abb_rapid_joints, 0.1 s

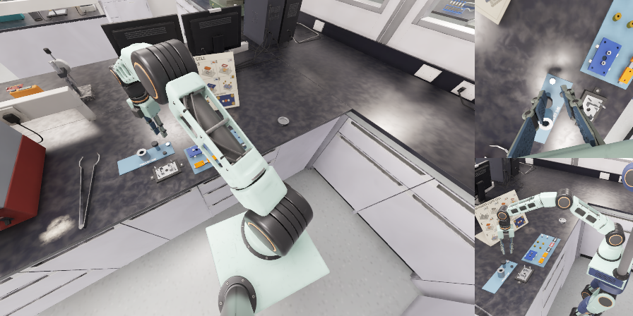R joints -23 53 2 63 -2 64 70, 611 263 967, -1 0 -100, -71 -71 0, 34. Torso joints 406. Base. Camera -14 109 1529, 52 -20 -83, -37 -93 0
MoveAbsJ [-23.0,53.3,2.4,62.6,-1.8,64.5,70.2], vmax, fine, tool0;
g_MoveTo 34.0;
Set_torso [405.7];
Set_base [0.0,0.0,0.0];

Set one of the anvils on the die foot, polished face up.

MoveAbsJ [-22.6,54.7,2.3,61.5,-1.7,64.1,69.8], vmax, fine, tool0;
Set_base [-0.3,0.1,0.0];
